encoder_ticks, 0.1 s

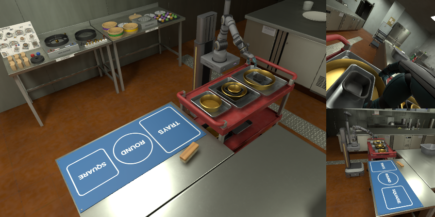R joints 16 4 -13 103 47 34 -45, 529 -151 1007, 27 16 -95, 95 -20 24, 63, tips 13 2 104, 18 76 105, 3 77 105. Torso joints 436. Base. Camera 1455 -1643 1990, -63 42 -66, 58 81 -5
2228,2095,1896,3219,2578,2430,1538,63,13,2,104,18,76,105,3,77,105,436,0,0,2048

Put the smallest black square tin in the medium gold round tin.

2190,2171,1906,3159,2463,2441,1571,42,13,14,104,18,65,105,3,65,105,436,0,0,2048
